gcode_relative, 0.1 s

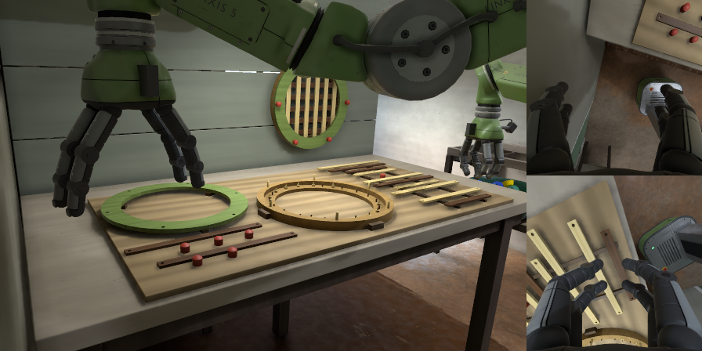R 359 -414 96, -1 0 -100, -83 56 1, 25, tips 18 -22 147, 18 19 147, -18 19 147, -18 -19 147. L 457 544 218, 0 0 -100, 0 -100 0, 126, tips 18 74 147, 18 -74 147, -18 -74 147, -18 74 147. Base. Camera 47 762 350, 67 -70 -25, -72 -70 3

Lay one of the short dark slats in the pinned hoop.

T1 G91 G1 X-0.2 Y1.9 Z-5.7 A-0.4 B-0.2 C3.2 S14.3
T1 M100 (thumb) 0.0 -8.9 4.8
T1 M100 (index) 0.0 18.2 7.7
T1 M100 (middle) 0.0 18.2 7.7
T1 M100 (ring) 0.0 -18.2 7.7
